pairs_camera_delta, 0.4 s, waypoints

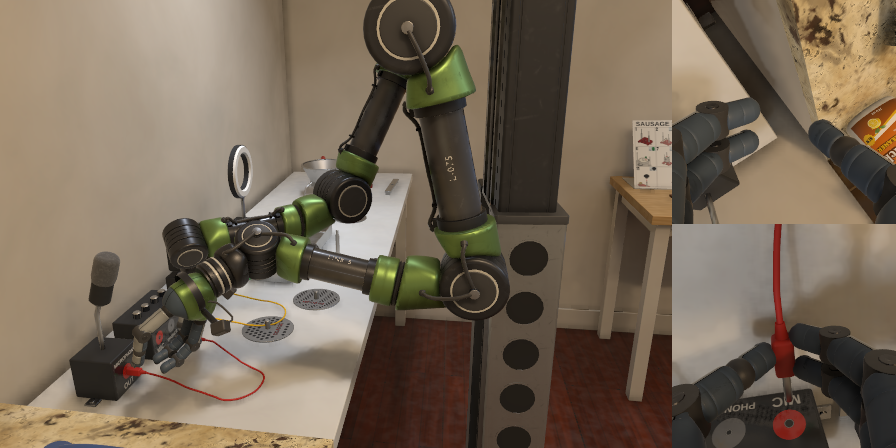R -300 236 1205, -11 96 25, -20 23 -95, 8, tips 0 -13 145, 12 12 147, -12 12 146. L -286 210 880, -56 83 8, -49 -25 -84, 31, tips 0 25 145, 12 -24 147, -12 -23 146. Base. Camera 653, -3 -95 -32

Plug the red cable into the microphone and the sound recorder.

R: position x=-10 y=+5 z=+3 rotation rx=+0.4 ry=+0.1 rz=-0.1 grip=-8 thumb thumb_x=+0 thumb_y=+21 thumb_z=-10 index index_x=+0 index_y=-21 index_z=-10 middle middle_x=+0 middle_y=-18 middle_z=-8 | L: position x=+5 y=-5 z=-9 rotation rx=-2.1 ry=+1.0 rz=+1.8 grip=+1 thumb thumb_x=+0 thumb_y=+0 thumb_z=+0 index index_x=+0 index_y=+0 index_z=+0 middle middle_x=+0 middle_y=+0 middle_z=+0
